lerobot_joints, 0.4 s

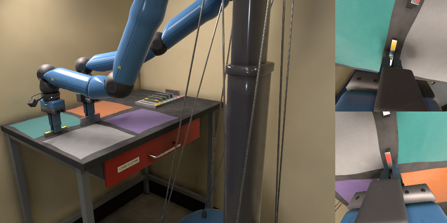R joints -42 48 34 0 -82 -49, 527 191 832, 0 0 -100, 100 2 0, 12. L joints 17 19 81 0 -101 -103, 534 350 822, 0 0 -100, -100 -5 0, 11. Torso joints 688. Base. Camera -507 885 1210, 62 -73 -29, -77 -64 -3
{"right_j1.pos": -42.4, "right_j2.pos": 48.2, "right_j3.pos": 33.6, "right_j4.pos": -0.2, "right_j5.pos": -81.7, "right_j6.pos": -48.8, "right_grip.pos": 12, "left_j1.pos": 16.6, "left_j2.pos": 19.3, "left_j3.pos": 81.4, "left_j4.pos": 0.2, "left_j5.pos": -100.9, "left_j6.pos": -103.4, "left_grip.pos": 12, "t1.pos": 688.0, "forward.pos": 0.0, "left.pos": 0.0, "turn_left.pos": 0.0}

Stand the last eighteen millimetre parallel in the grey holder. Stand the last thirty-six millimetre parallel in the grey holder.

{"right_j1.pos": -42.3, "right_j2.pos": 45.7, "right_j3.pos": 41.7, "right_j4.pos": -0.2, "right_j5.pos": -87.6, "right_j6.pos": -48.7, "right_grip.pos": 0, "left_j1.pos": 16.4, "left_j2.pos": 19.4, "left_j3.pos": 84.8, "left_j4.pos": 0.2, "left_j5.pos": -104.2, "left_j6.pos": -103.0, "left_grip.pos": 0, "t1.pos": 688.0, "forward.pos": -0.1, "left.pos": 0.0, "turn_left.pos": 0.0}
